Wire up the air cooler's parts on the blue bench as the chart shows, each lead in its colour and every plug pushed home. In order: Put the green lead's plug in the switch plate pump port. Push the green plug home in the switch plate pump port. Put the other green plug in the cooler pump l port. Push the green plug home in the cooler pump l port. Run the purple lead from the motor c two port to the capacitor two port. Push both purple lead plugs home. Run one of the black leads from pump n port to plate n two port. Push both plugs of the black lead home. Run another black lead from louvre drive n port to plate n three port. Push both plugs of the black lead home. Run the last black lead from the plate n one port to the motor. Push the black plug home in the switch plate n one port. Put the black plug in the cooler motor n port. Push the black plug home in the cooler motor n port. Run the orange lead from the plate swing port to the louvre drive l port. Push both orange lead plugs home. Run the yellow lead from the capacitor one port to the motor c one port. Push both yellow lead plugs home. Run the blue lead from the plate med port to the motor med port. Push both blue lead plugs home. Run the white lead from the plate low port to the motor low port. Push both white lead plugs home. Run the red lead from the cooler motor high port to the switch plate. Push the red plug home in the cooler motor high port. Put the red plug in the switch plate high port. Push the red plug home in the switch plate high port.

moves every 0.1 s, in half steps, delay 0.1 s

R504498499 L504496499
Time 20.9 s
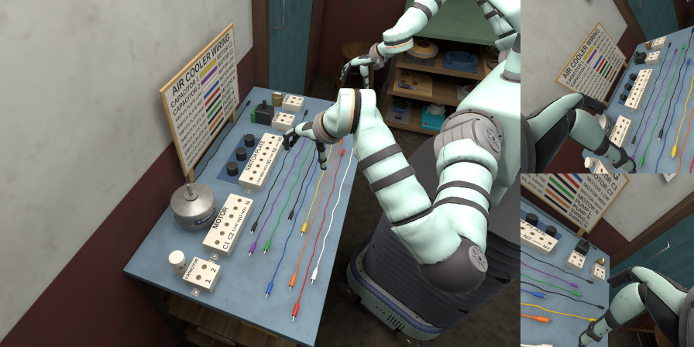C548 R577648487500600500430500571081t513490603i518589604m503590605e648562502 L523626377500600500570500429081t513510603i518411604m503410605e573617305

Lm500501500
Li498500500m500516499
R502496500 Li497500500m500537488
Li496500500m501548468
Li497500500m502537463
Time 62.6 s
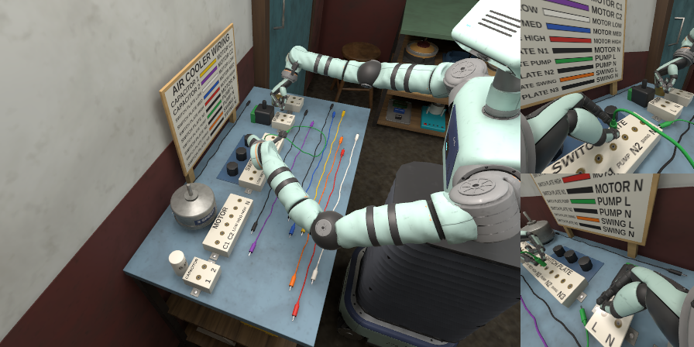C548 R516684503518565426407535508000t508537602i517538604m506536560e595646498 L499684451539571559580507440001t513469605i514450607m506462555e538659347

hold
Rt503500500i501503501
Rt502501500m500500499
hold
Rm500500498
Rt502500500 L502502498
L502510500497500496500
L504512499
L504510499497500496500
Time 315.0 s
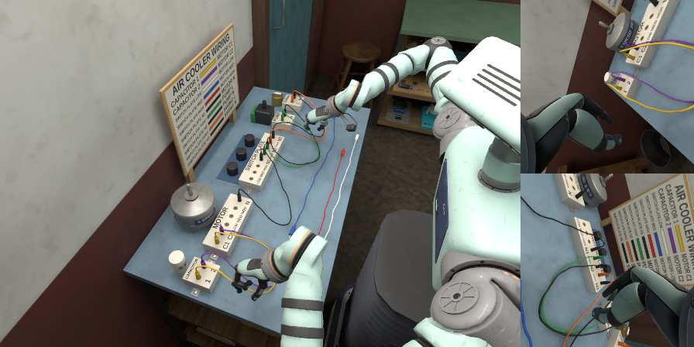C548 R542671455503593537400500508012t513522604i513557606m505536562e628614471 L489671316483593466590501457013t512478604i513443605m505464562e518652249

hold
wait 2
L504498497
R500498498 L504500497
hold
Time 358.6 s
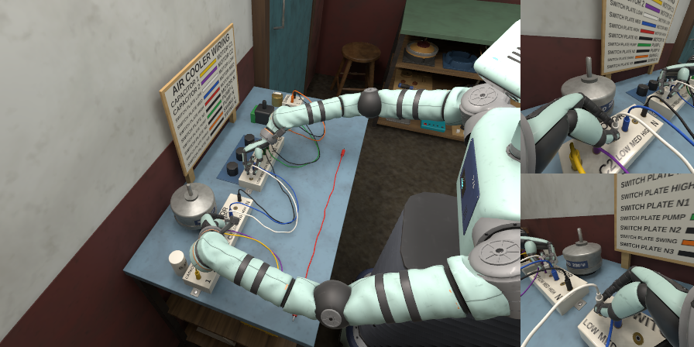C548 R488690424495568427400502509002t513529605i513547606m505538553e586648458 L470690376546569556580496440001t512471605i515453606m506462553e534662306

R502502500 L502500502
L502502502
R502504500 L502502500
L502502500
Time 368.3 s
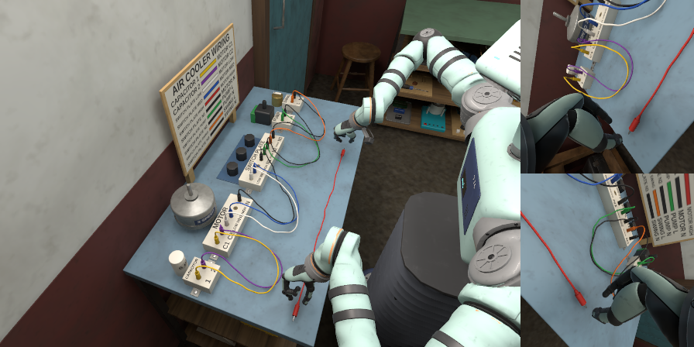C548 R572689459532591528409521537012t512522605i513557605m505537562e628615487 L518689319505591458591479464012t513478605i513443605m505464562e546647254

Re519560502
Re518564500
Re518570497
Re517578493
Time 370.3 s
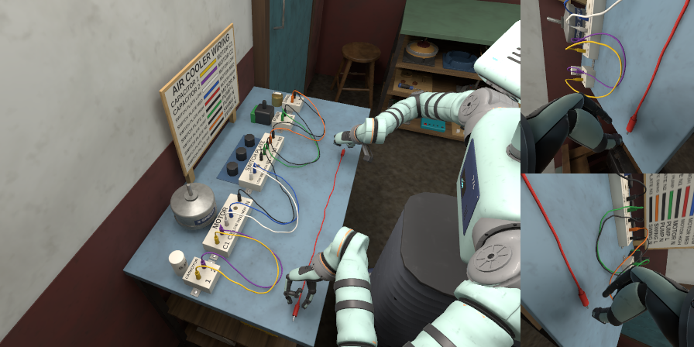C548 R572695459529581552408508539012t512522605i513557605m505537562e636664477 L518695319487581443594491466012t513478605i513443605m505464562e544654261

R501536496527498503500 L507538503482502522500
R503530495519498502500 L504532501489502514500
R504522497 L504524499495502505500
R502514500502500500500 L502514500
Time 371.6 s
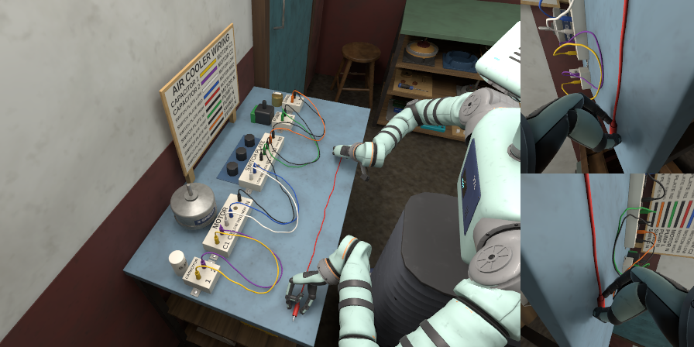C548 R572704458526570566407499538009t512525605i512556606m505537562e634670473 L518704319475571434594500465009t512475605i512444606m505464562e546663266

Rt501505500i501492500 Lt501495500i501507500
Rt501505500i501491499 Lt501495500i501507500
Rt501505500i502489499 L504504497t501495500i501509499
Rt501505500i502488498 Lt501495500i502511499
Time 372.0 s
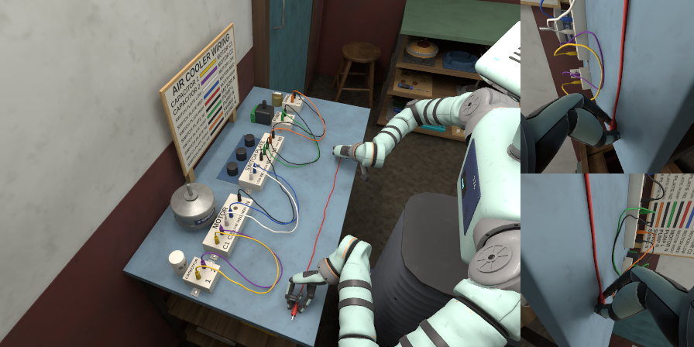C548 R572704458526570566407499538003t512530605i512554607m505537562e634670473 L518704319474570434594501465003t512470605i512446607m505464562e546663267

Rt501505500 Lt501495500i502512499
Rt501503499i502489497 Lt501498499
Rt502508497i503484495m500500498 Lt501494498i502512496m500500499
Rt502513495i504480493m500500497 Lt502489496i503515495m500500497
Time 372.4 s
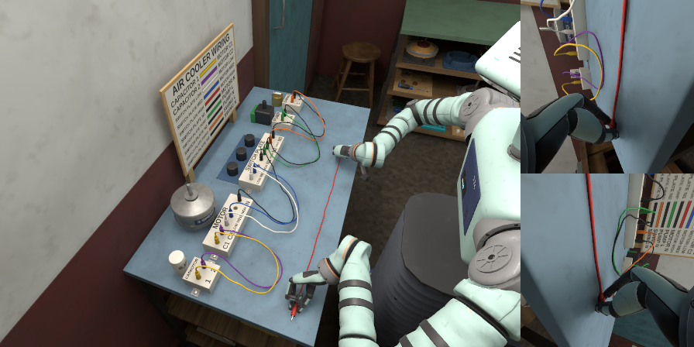C548 R572704458526570566407499538001t512531605i513552607m505537562e634670473 L518704319474570434594501465001t512470605i513449607m505464562e546663267

Rt502514495i504479493 Lt503485494i503517493
Rm500500497 Lm500500497
Rm500500497 Lm500500497
L502506498t501488496i503519493
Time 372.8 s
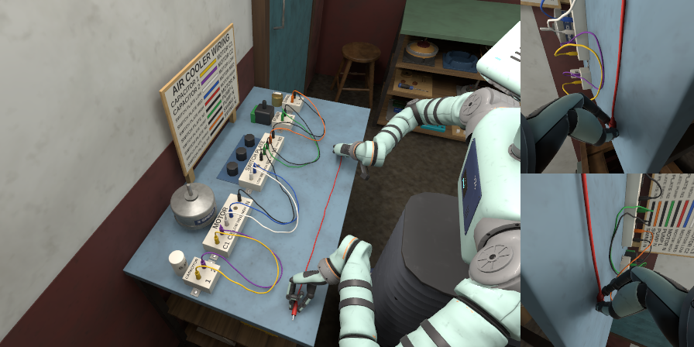C548 R572702459526570567408497538000t512532604i520550607m505537559e634669473 L519704319474570434594501465000t513467604i513448607m505464559e546663267

Rm500500497
R505518493 Lm500500497
hold
Rm500500498
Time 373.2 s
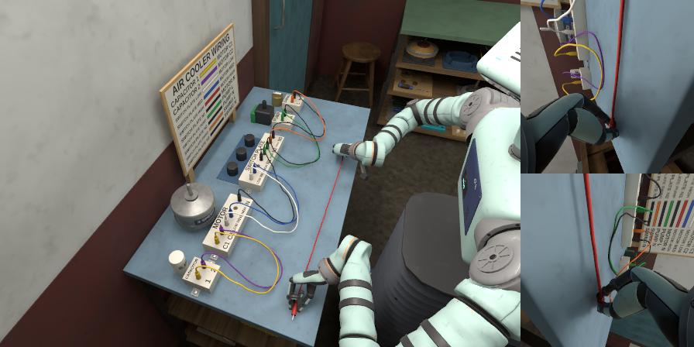C548 R571702459526570567408497538000t509532604i520547607m505537555e634670473 L518704319474570434594501465000t513468604i513449607m505463556e546663267

Lm500500498
R507516493 L504504497
R507512493m500501498 L504500497
R505504493 L502492498m500499498
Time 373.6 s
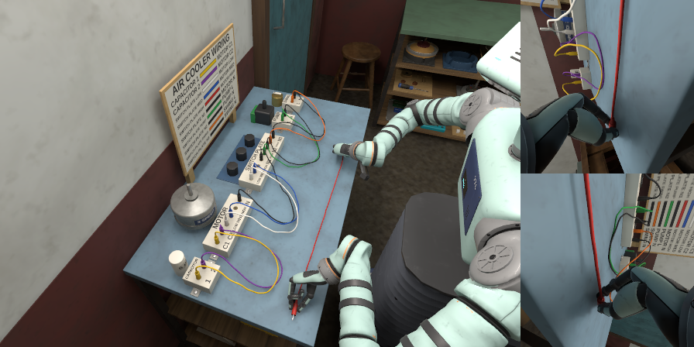C548 R571702459526570567408497538000t508532604i520547607m505537554e634670473 L519704319474570434594501465000t513468604i513448607m505463554e546663267

R505492493493498495500e498496502 L502480500502500498500
R504478491487498496500e499492504 L505466505507500493500t501489496i503515495
R500464492481500498500e499490504 L505460507512500488500t501490496i503513495
R498462490475498499500t506510496i493487494 L506460509517502482500t501489496i503514495
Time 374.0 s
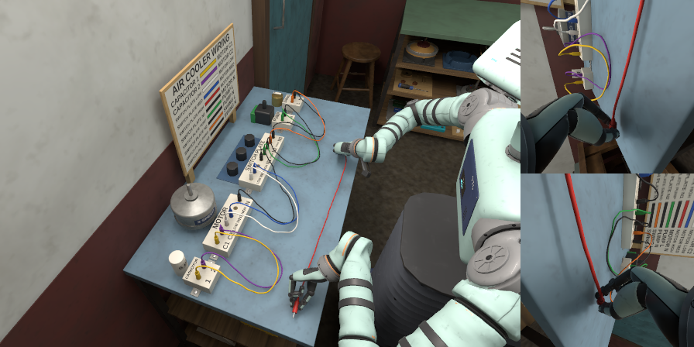C548 R571698457527575561407503537000t507534604i523545606m505538552e635669474 L519698320479575437594497465000t513469605i514450607m505462553e545661265

R496464491467498498500t507511496i494486494 L506464509522502475500t501486495i502515494
R496464491463498497500t508509497i495487494 L504466509525500471500t501489497i500510497
R496466489463498497500t509510498i500486495 L502466512525502473500t501488496i500512496
R492466489464498501500t508511497i498486494 L503466514526502477500t502487496i502513496
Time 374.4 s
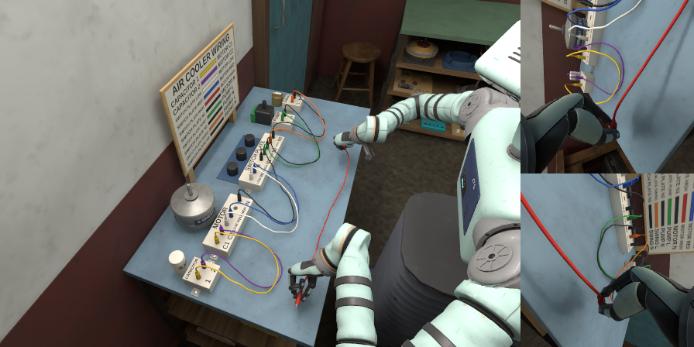C548 R570692454528588540407514533000t507531604i515547607m505538552e635663477 L520692323494588452591486462001t512470605i513450606m505462552e544652260

R488466490464498505500t507511497i500486495 L500466518528502478500t502486495i503515495
R479466488468496512500t504508498i500490497 L495464525532504486500t502485494i503516494
R473464485471494518500t502508498m500500501 L492464534535504493500
R468464484472494524500t501509497i502489496m500500502 L489466539536504497500t502486495
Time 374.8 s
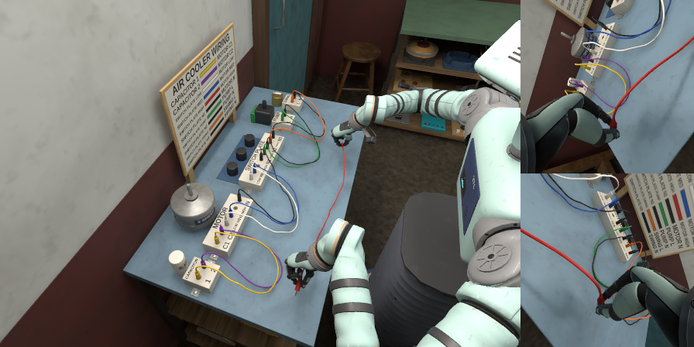C548 R565684451519597517405515526002t510529605i513548607m505538553e637661479 L519684330503597475588486456000t513469604i514451606m505462552e545649257

R464466485472496526500t500511497i502487496e504532481 L488466541539506501500
R464466485473496528500t501513496i503486495m500500501 L488466541539506501500
R464468483475496527500t501515496i503485495m500500499 L488466541537504501500
R458470482474494525500t502515495i503484494 L484468546537504501500
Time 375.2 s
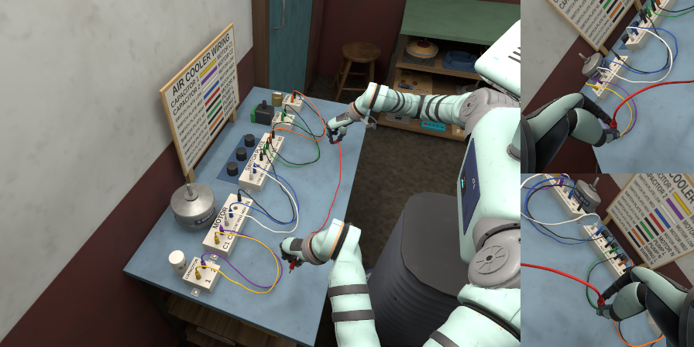C548 R558678447502600499402502522001t507529605i515547606m505538554e638666476 L516678339503600499587498450000t513470605i514451606m505462552e547651256

R452472483472492526500t503516495 L479472551539508501500e510546520
R442476483472490526500i499487494 L473478558536510499500
R433482482474488525500t510513496i497487494 L466482564536512499500
R429484481474486523500e457538455 L462484568536514499500
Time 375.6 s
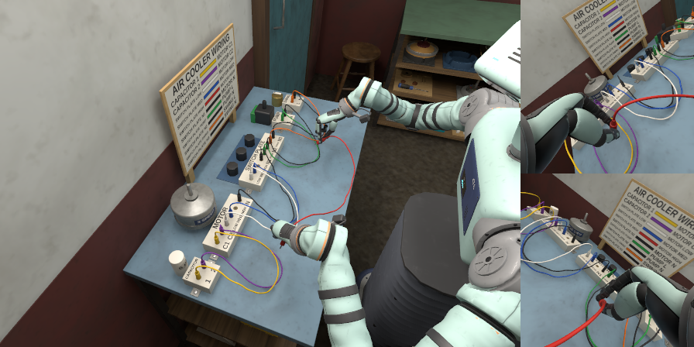C548 R545673442485596477402488516000t502535602i519543606m505538553e634673471 L510672352504596526584511446000t513470605i514451606m505462552e548659260

R427486482474486523500 L463486570536514499500
R427484482474486525500 L463486570536514499500
R427486480474486525500 L461486571536514499500i502514495
R425486482474486523500 L461486571535514499500
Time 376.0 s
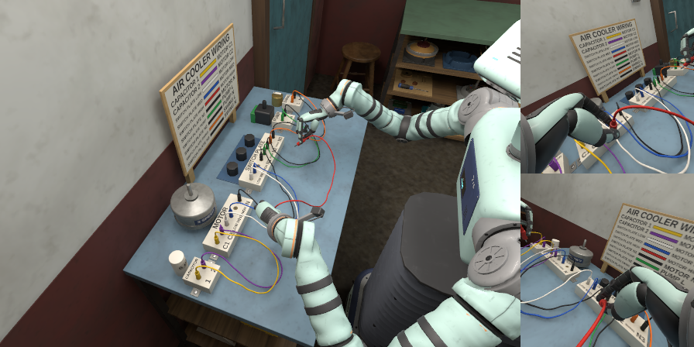C548 R526669437472584454404472508000t502537602i519542605m505538553e621680460 L500669370510584553577527442000t513470605i514451606m505462552e546669274

R424488486475488519500 L456488570532512498500
R420494495479492508500e431490469 L447494563523508491500e480506575
R417500504483494497500e422474476 L438502557511506486500
R419510512485498487500 L432512548500502482500
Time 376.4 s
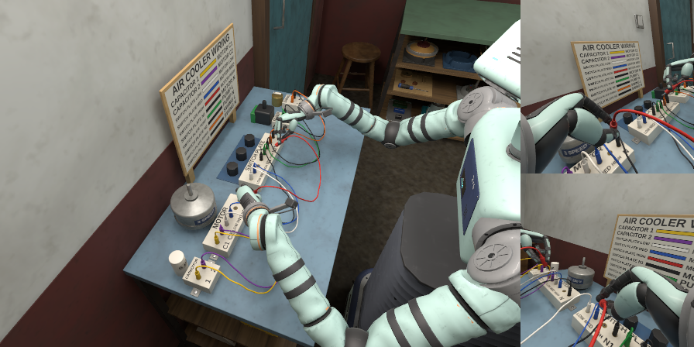C548 R507668436471573438406468506000t502537601i519542605m505538553e607677454 L488667384520573566574532442000t513470605i515451606m505462552e541670289

R426522518488500478500 L434522537493500477500
R446536517489502474500 L452538526488498472500t503485495
R467550510490502471500 L470550516486498472500
R483552505493500473500 L483550509487500476500
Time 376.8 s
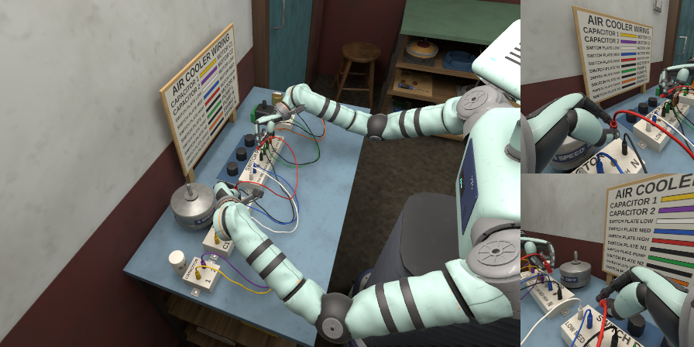C548 R495675438483571432402484508000t501538601i519541605m505538553e596669453 L477674390533571562579515440000t513470605i515451606m505462552e535663300

R493544503493500477500 L493546505490500480500
R498530502497502484500 L498532500493498487500
R502516500498502492500 L500516500497498493500
R504506499t512504500i497491496 Lt501488496
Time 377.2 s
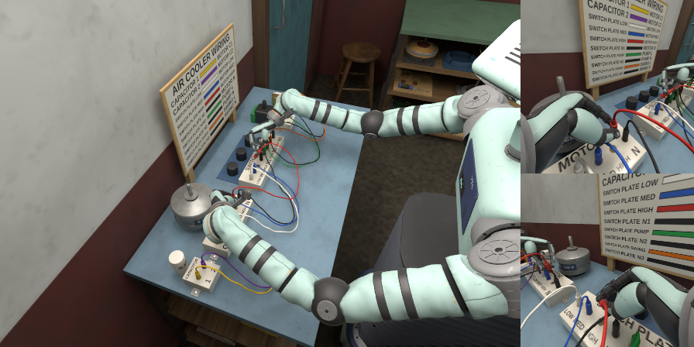C548 R494684439493569428400500509000t502539600i519541605m505538553e590664451 L475684391543569558580501440000t514470605i515451606m505462552e534660307

Rt512502501i497493497 L504498499498500500500t500492497i500511496
Rt512503500i498491496 Lt500493498i500509497m500500501
Rt513505500i500491496 L502498500m500500502
Ri500494497
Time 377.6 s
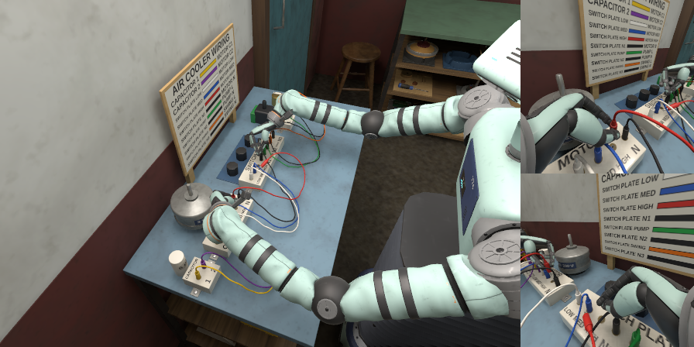C548 R494684439494569428400500509000t508540601i516535603m505538553e590664451 L475684391543570557580500440002t513471605i514451606m505462553e533660307

R502496498
hold
hold
hold
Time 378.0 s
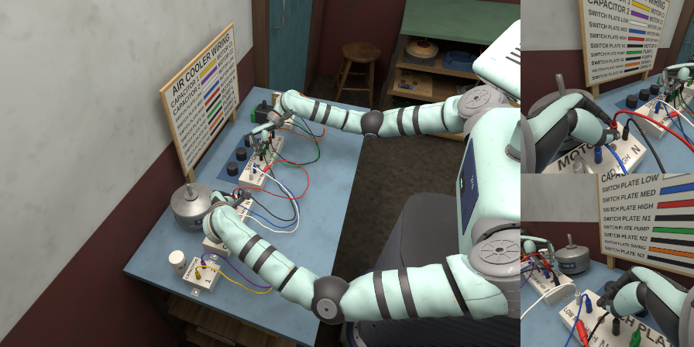C548 R493684439494569428400500509000t507540601i516535602m505538553e590664451 L475684391543570557580500440002t513471605i514451606m505462554e533660307

hold
hold
hold
hold
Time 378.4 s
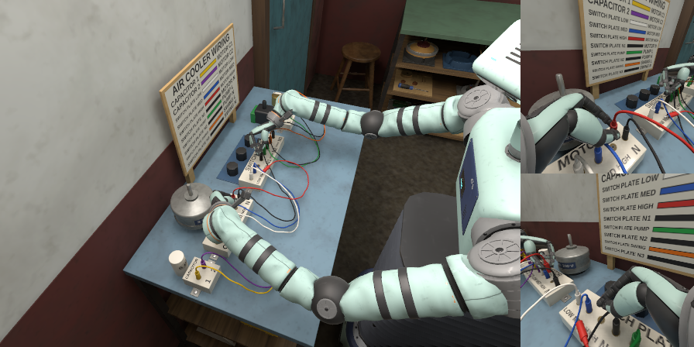C548 R493684439494569428400500509000t507540601i516535602m505538553e590664451 L475684391543570557580500440002t513471605i514451606m505462554e533660307

hold
L504504497500500498500
L504512499
L506516499498500498500
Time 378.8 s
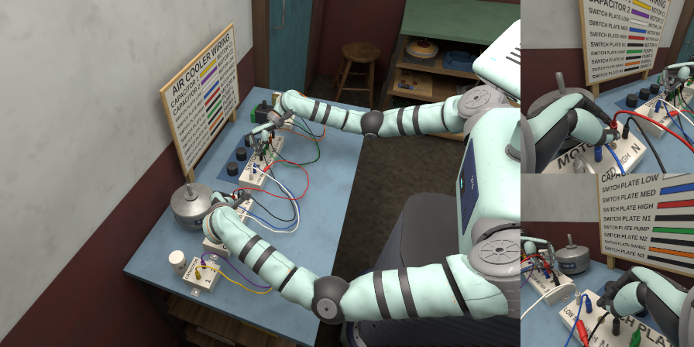C548 R493684439494569428400500509000t507540601i516535602m505538553e590664451 L475686391544569557580499440002t513471605i514451606m505462554e534661308

L506516499
L504512499498500498500
L502508500
L502506500
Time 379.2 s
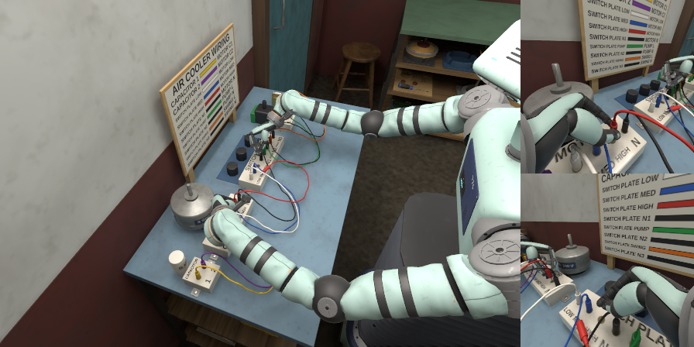C548 R494684439494569428400500509000t507540601i516535602m505538553e590664451 L476689391544570556580497440002t513471605i514451606m505462554e534661308

L502506498
Lt500491497i501510497m500500501
L502500498t500489497i501511497
Lt500488496i501512496m500500499
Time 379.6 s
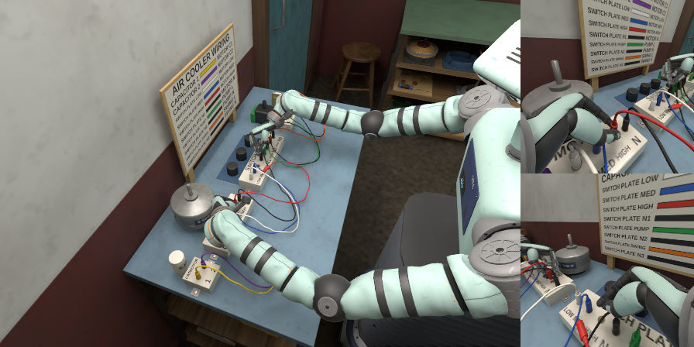C548 R494684439493569428400500509000t507540601i516535602m505538553e590664451 L476690391544570556580497440002t513471605i513451606m506462555e534662309

Lt500487496i502513495
L502500500t501485495i503515494
Lt501484495i503516494m500500499
L502500498i503515494
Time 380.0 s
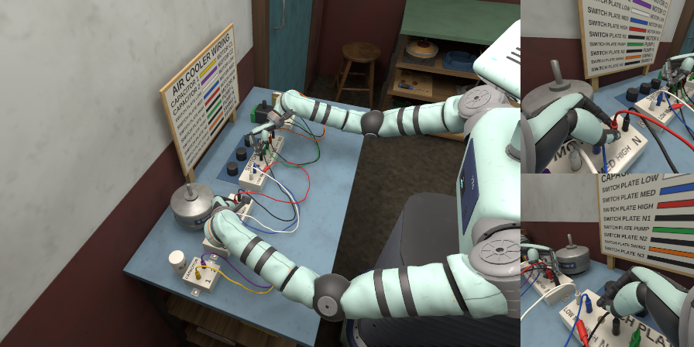C548 R494684439494569428400500509000t507540601i516535602m505538553e590664451 L476690391544570556580497440002t513471605i514452606m506462554e534662309

L502502498
hold
L502502500
hold
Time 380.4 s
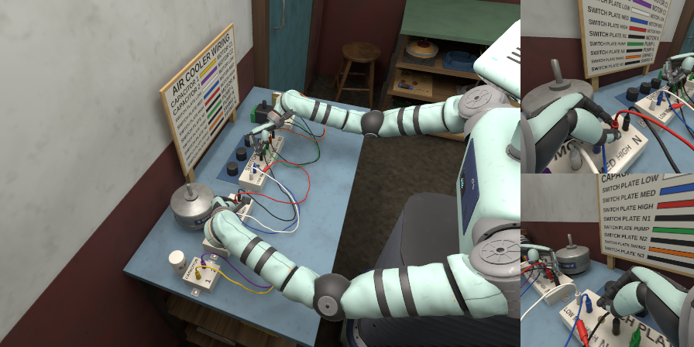C548 R494684439493569428400500509000t507540601i516535602m505538553e590664451 L476690391544570556580497440002t514471605i516453606m506462553e534662309

L502502500
hold
hold
L502502498
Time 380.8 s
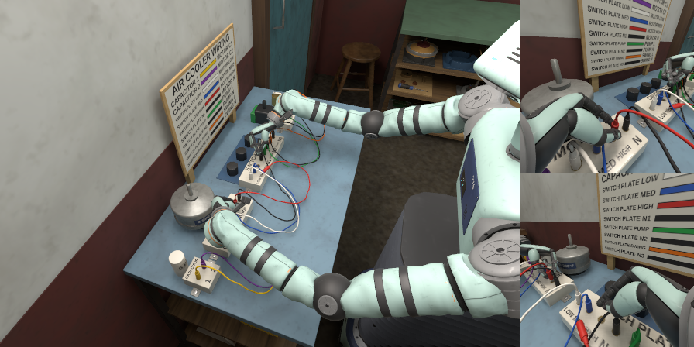C548 R494684439493569428400500509000t507540601i516535602m505538553e590664451 L476691391544570556580497440002t514471605i516453606m506462553e534661310

L500504498
hold
hold
L502504500
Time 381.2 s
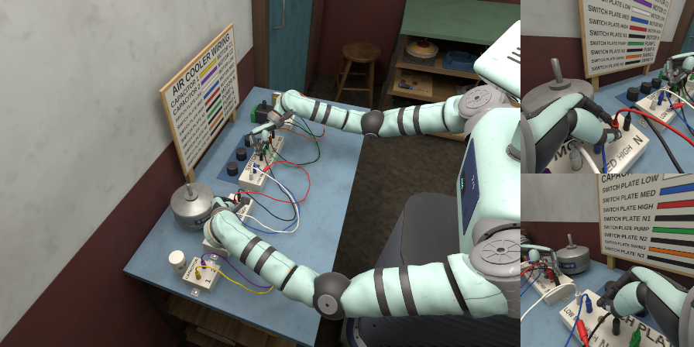C548 R494684439493569428400500509000t507540601i516535602m505538553e590664451 L475691391544570556580497440002t515472605i516453606m506462553e534661310

L502506500
hold
hold
hold
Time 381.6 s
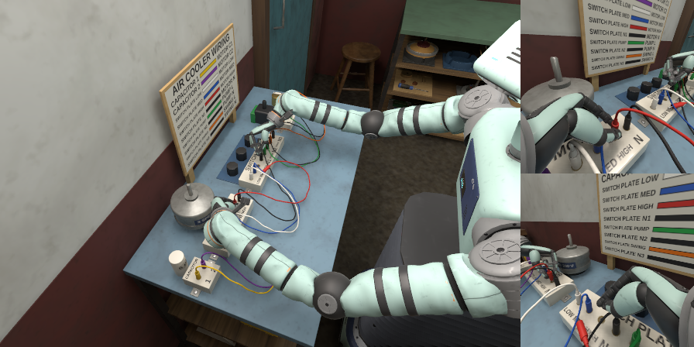C548 R494684439494569428400500509000t507540601i516535602m505538553e590664451 L475691391544570556580497440002t515472605i516453606m506462553e534661310

hold
hold
L502502498
hold
Rt506498501i499503501m500501498 L504504499
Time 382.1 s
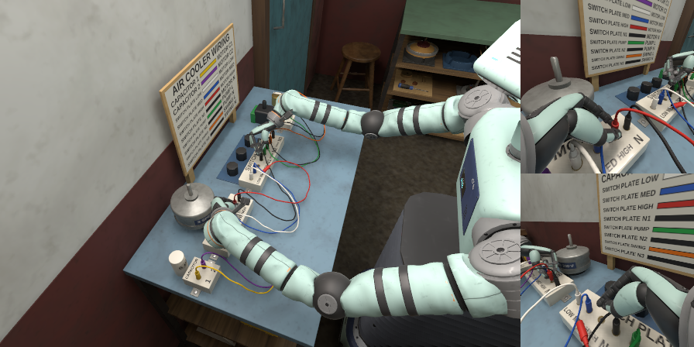C548 R494684439493569428400500509000t507540601i516535602m505538553e590664451 L475692391544570556580497440002t515472605i516453606m506462553e534661310

Rt505496502i500504502m500500501
Rt505498501i500502501m500499502 L502504500
Rt507504499i501496498m500499503 L502506500
Rt507507498i501493497m500500501
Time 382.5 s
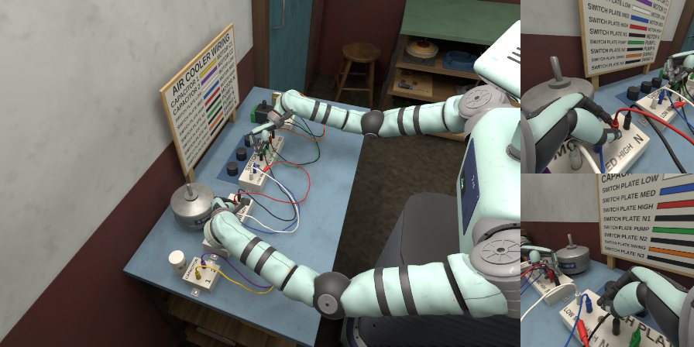C548 R494684439493569428400500509000t507539602i516537603m505538553e590664451 L475692391544570556580497440002t515471605i516453606m506462553e534661310

Rm500500499
Rt506506498
Rt506508498i501492496
hold
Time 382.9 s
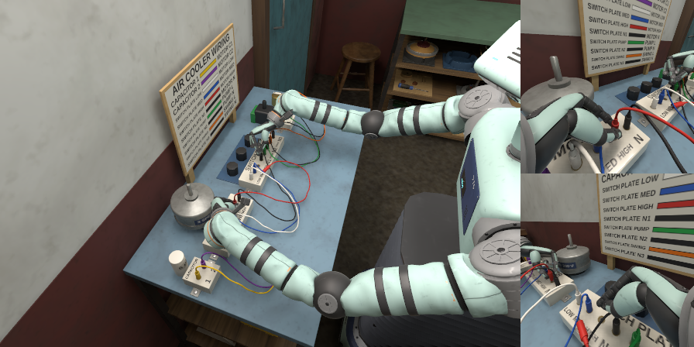C548 R494684439493569428400500509000t507540602i516534602m505537553e590664451 L475692391544570556580497440002t516471605i516453606m506462553e534661310

Rm500501499
Rt507508498
hold
Rt506508498
Rt505495503i498508503m500499503
Rt505495502i499508503m500498506 L504502497t498490496i499509496m500501502
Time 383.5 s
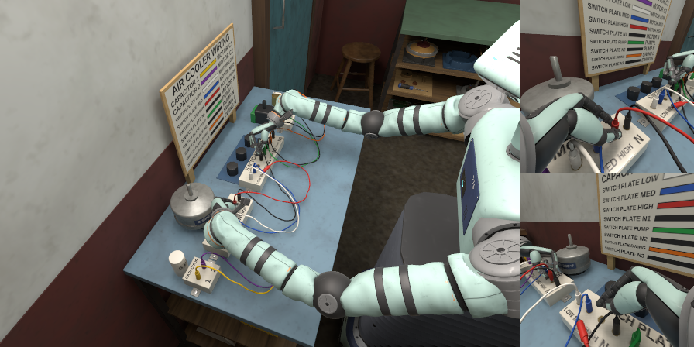C548 R494684439493569428400500509000t507541603i516535603m505538553e590664451 L475692391544570556580497440002t516471605i516453606m506462553e534661310

Rt505496502m500498507 L504500497t497499499i498500499m500503505
Rm500499506 L502498500t497504499i498494499m500501508
Rt505498501m500500504 L504494499i498493500m500500508
Rt504498501i500505502 L506486499502500502500t497504500
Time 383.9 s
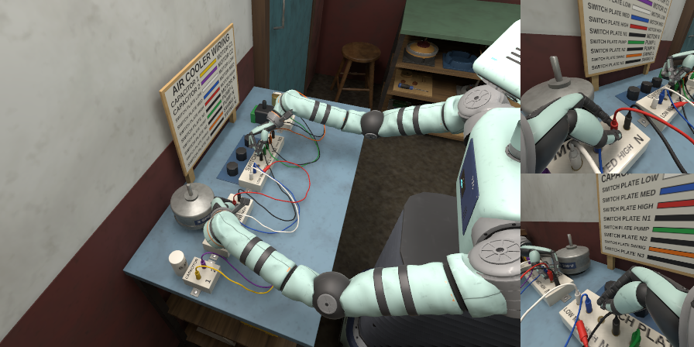C548 R493684439494569428400500509000t507539603i515538604m505536560e590664451 L475692391544570556580497440004t514474605i514450605m506464559e534661310

Rt504497501 L506478499i499497500
Rm500500501 L506476499505500503500t499501500
L506478499
Ri500504502 Lt500499500
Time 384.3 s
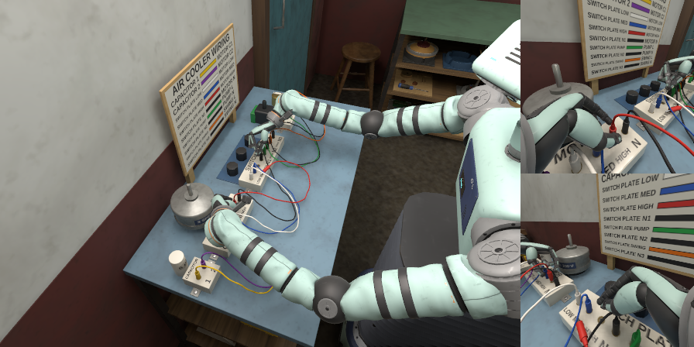C548 R493684439494569428400500509000t507539603i516538604m505536562e590664451 L476688391543569558580500440010t512476605i513446605m506463562e534662308

Rt503497501
Rt503498500i501503501
Rt503501500i501501501m500500498
Rt503501500 Lt500496500i500503500
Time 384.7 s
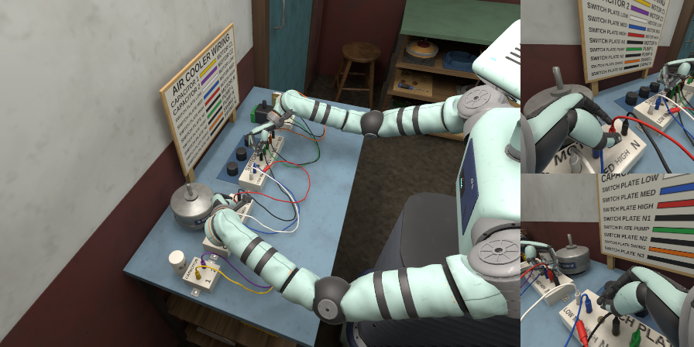C548 R493684439494569428400500509000t507539602i516538604m505536562e590664451 L476687391543569558580500440009t512476605i513446605m506463562e534662308

Ri501501501m500500497 L502494500t500494500i500504500
Rt502496501i500505501 Li500504500
Ri500505502m500501500 Lt500495500i500505500
Rt502500500i500501501m500500501 Lt500495500i500505500
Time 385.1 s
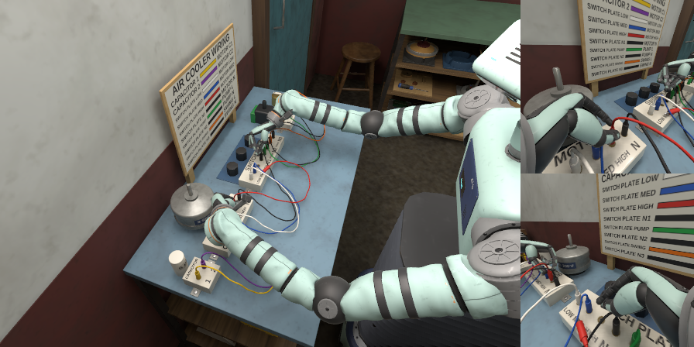C548 R493684439494569428400500509000t508540602i517538604m505536559e590664451 L476687391543569558580500440002t512470605i513449605m506463562e534662308

Rm500501500 Lt500495500i500505500
Ri501499500m500500499 Lt500499500
Rt502498501i500503501 Lt501495498i501504498
Rm500499500 L502500500t501491496i502508496m500500498
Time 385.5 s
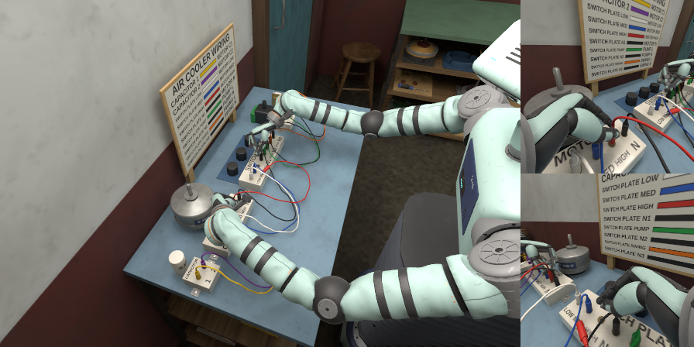C548 R493684439494569428400500509000t508539602i517539604m505537559e590664451 L476687391543569558580500440000t513469605i513452606m506463562e534662308

Ri500502501m500500501 L504506499t501487495i502510496m500500497
Rt502500500i500501500 L506512499t501488496i502510496
Ri501500500 L506518499m500500497
Rt502501500i500499500m500500499 L504522499m500500497
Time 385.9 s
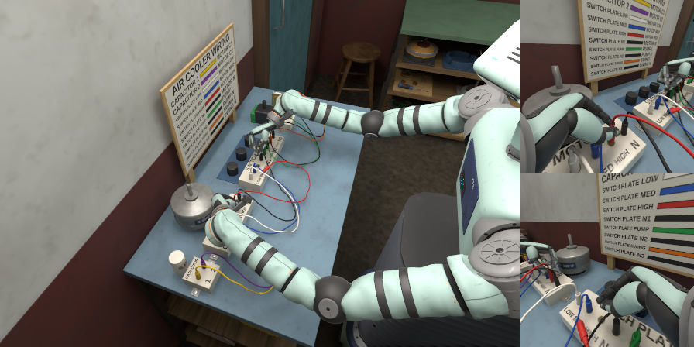C548 R494684439493569428400500509000t508539602i517540605m505537560e590664451 L476688392543569558580501440000t515467604i514452605m506463560e535662308

Rm500500498 L502522498
Ri500499500 L502522498
Rt502499500i500501500 Lt498489496m500500497
Rt502498501i500502501m500500501
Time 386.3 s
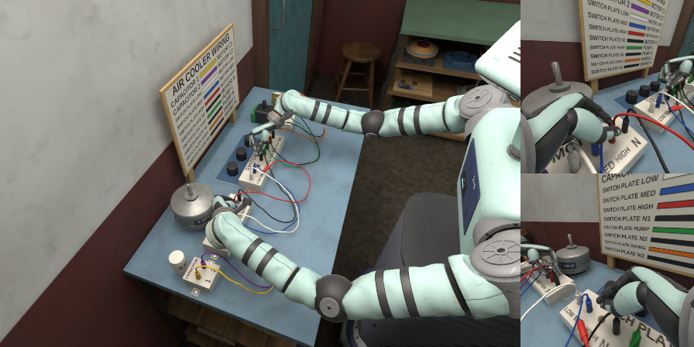C548 R494684439493569428400500509000t508539602i518539604m505537558e590664451 L476690391543569558580501440000t516468605i515453605m506463557e535663309

Rt502501500i500499500
Rt502501500i500499500m500500501 Lm500500498
R500496500t502500500i500499500 Lt497490496i500509497
R500492500t502494501i500505501 L504510499t497496498i499504499m500500501
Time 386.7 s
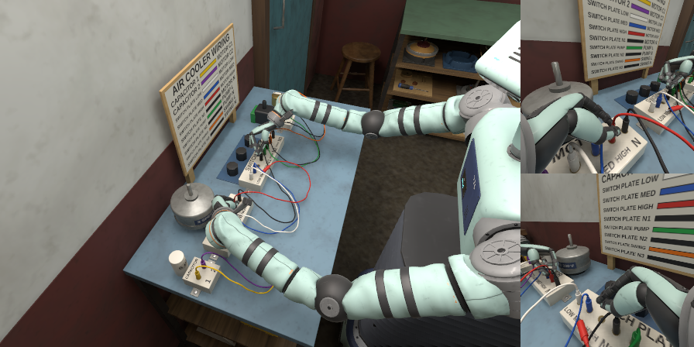C548 R494684439493569428400500509000t508539602i518539605m505537559e590664451 L476690391543569558580501440000t516468605i515453605m506463554e535663309

R500486500t502486501i499513502m500500502 L504506499t497505499i499495500m500500505
R503474506t502483501i498518502m500500503 L504502499t497510500i499491500m500501508
R507462513i498518502m500500503 L504496497t497510500i498489500
R514450522i499511499 L503482495t497510501i498490501
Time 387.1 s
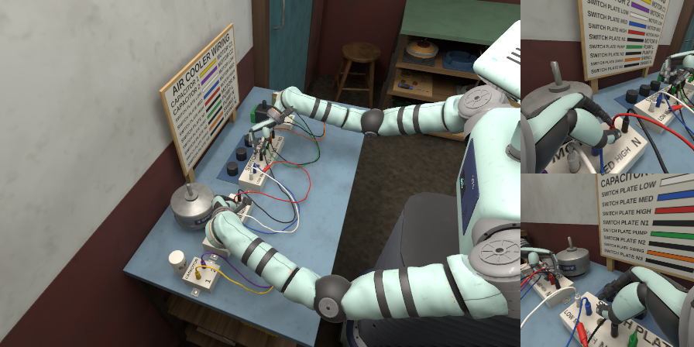C548 R494681440494569428400500509004t510526603i516550607m505537561e590663452 L476690391543569558580500440005t514473604i514448605m506464560e535663309

R526446530t501497501i499504499 L502468489t499504500i499497500
R541452543i499501499 L501456485498500502500t500501500
R551464555 L504448489493502505500t500499500i500502500
R560474566t501500500i498500499 L509444496486502511500t500499500
